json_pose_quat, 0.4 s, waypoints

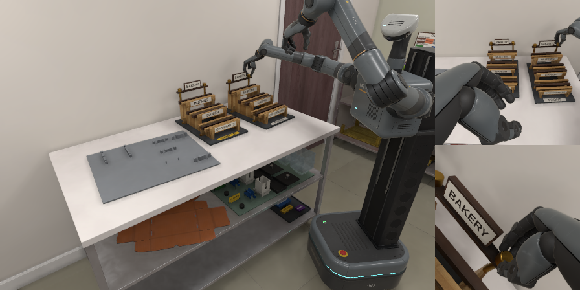R 513 -770 217, 3 -2 -100, 77 -63 4, 14, tips 14 31 123, 25 62 124, 6 63 124, -14 43 56. L 467 -3 522, -40 -34 -85, -76 64 10, 29, tips 17 -24 123, 26 -70 125, 6 -70 124, -15 -70 121. Base. Camera 885 1125 728, -7 -87 -48, -100 9 -3
{"right": {"position": [0.513, -0.770, 0.217], "rotation": [0.018, 0.903, 0.429, 0.010], "gripper": 0.014, "thumb": [0.014, 0.031, 0.123], "index": [0.025, 0.062, 0.124], "middle": [0.006, 0.063, 0.124], "ring": [-0.014, 0.043, 0.056]}, "left": {"position": [0.467, -0.003, 0.522], "rotation": [0.265, 0.418, -0.866, 0.070], "gripper": 0.029, "thumb": [0.017, -0.024, 0.123], "index": [0.026, -0.070, 0.125], "middle": [0.006, -0.070, 0.124], "ring": [-0.015, -0.070, 0.121]}, "base": [0.000, 0.000, 0.000]}

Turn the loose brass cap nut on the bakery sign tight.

{"right": {"position": [0.511, -0.771, 0.217], "rotation": [0.018, 0.919, 0.395, 0.007], "gripper": 0.000, "thumb": [0.025, 0.068, 0.106], "index": [0.023, 0.043, 0.117], "middle": [0.006, 0.044, 0.115], "ring": [-0.013, 0.043, 0.056]}, "left": {"index": [0.025, -0.069, 0.125], "ring": [-0.014, -0.071, 0.121]}}
